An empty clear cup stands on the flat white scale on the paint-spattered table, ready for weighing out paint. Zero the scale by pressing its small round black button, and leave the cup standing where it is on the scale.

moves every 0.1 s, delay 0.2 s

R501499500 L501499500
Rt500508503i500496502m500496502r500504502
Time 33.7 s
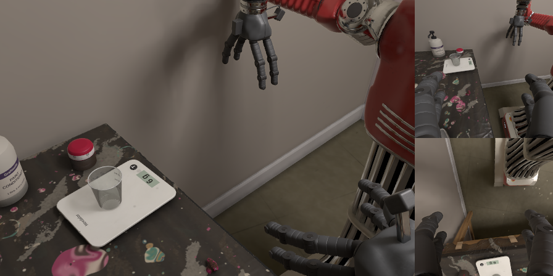C538 R526619469500600500556500417126t518426647i518574647m482574647r482426647e535590545 L538598333458538582588497547126t518574647i518426647m482426647r482574647e628623300

Rt500537510i500481507m500481507r500519507
Rt500569507i500458510m500458510r500542510 L501498501
Rt500591489i500447507m500447507r500553507
Rt500578476i500451502m500451502r500549502
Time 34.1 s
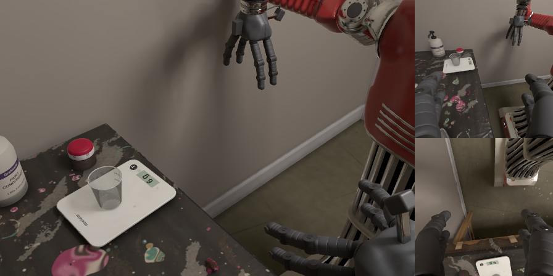C538 R526619469500600500556500417055t518477657i518548655m482548655r482452655e535591545 L538598333458538583588497547126t518574647i518426647m482426647r482574647e628623300

Rt500545478i500470499m500470499r500530499
Rt500520487i500489499m500493500r500507500
Rt499516488i500481497m500498499r500502499
Rt495506495i500472488m500495492r500505492
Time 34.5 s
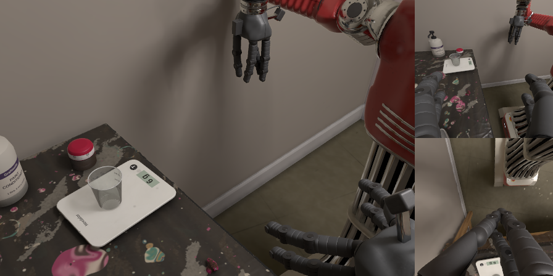C538 R526619469500600500556500417000t518521645i518530658m482512656r482488656e535591545 L538598333458538582588497547126t518574647i518426647m482426647r482574647e628623300

Rt488490500i500474473m500492475r500508475
Rt484479501i500482457m500499458r500501458
Rt486477503i500484459m500504464r500496464
Rt495487500i500495472m500505475r500495475
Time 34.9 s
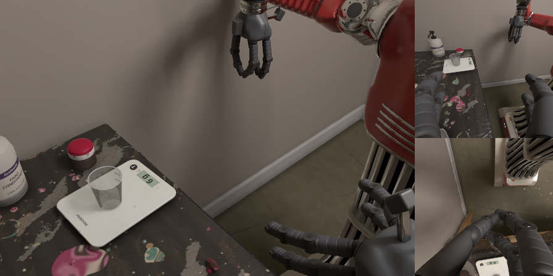C538 R526619469500600500556500417000t504508645i518510628m482507626r482493626e535591545 L538598333458538582588497547126t518574647i518426647m482426647r482574647e628623300

Rt498495500i500505493m500502492r500498492
Ri500504497m500502496r500498496
Ri500502497
R499498500499502500500t499501500m500501498r500499498
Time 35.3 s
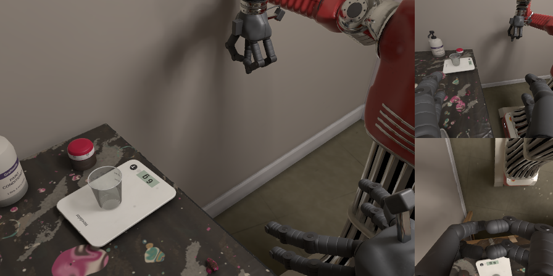C538 R526619469500600500556500417000t501498646i518512611m482510610r482490610e535591545 L538598333458538582588497547126t518574647i518426647m482426647r482574647e628623300

R496498499498504499500
R493499498497508498500t500501500
R491500497496511497500t500502500i500499499
R489500496495514497500e507486505
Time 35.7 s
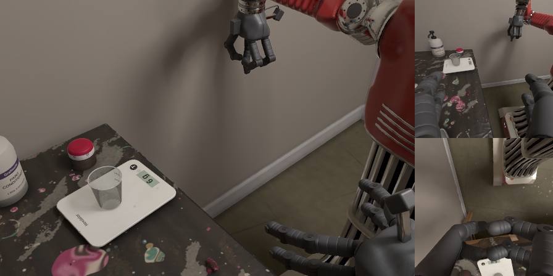C538 R524619469502600498551497414000t500499646i518512609m482511608r482489608e537587546 L538598333458538582588497547126t518574647i518426647m482426647r482574647e628623300

R487499495494517496500t500500501e506491503
R485500494494518496500e505492503
R486501494494518495500 L500499500
R487500494494517496500
